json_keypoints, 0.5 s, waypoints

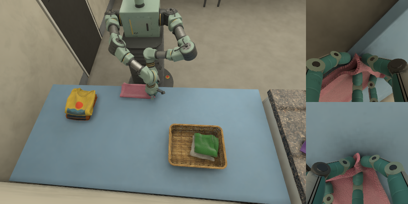R 539 107 818, -5 -1 -100, 56 -83 -2, 14, tips 0 -12 147, 13 8 147, -14 10 146. L 445 103 813, 50 10 -86, 18 96 22, 26, tips 0 17 147, 18 -10 147, -22 -11 147. Base. Camera 1166 228 1835, -49 -10 -87, -8 99 -7
{"right": {"points": [545.0, 107.7, 937.5, 529.3, 121.4, 818.0, 548.3, 92.8, 817.2], "thumb": [0.0, -12.4, 147.2], "index": [13.2, 7.8, 147.0], "middle": [-14.5, 10.4, 146.1]}, "left": {"points": [385.5, 91.2, 916.8, 449.3, 125.1, 818.3, 441.1, 81.3, 808.4], "thumb": [0.0, 17.3, 146.8], "index": [18.1, -10.4, 146.7], "middle": [-21.5, -11.3, 147.1]}, "base": [0.0, 0.0, 0.000]}

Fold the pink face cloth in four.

{"right": {"points": [537.6, 108.0, 934.1, 525.6, 116.3, 814.5, 536.8, 99.7, 813.9], "thumb": [0.0, -5.2, 146.9], "index": [5.7, 3.3, 146.7], "middle": [-16.2, 9.8, 146.4]}, "left": {"points": [383.5, 91.2, 918.9, 445.0, 112.7, 817.6, 441.3, 93.5, 813.3], "thumb": [0.0, 6.9, 147.0], "index": [9.3, -5.2, 146.9], "middle": [-11.7, -6.7, 146.8]}, "base": [0.2, 0.0, 0.000]}
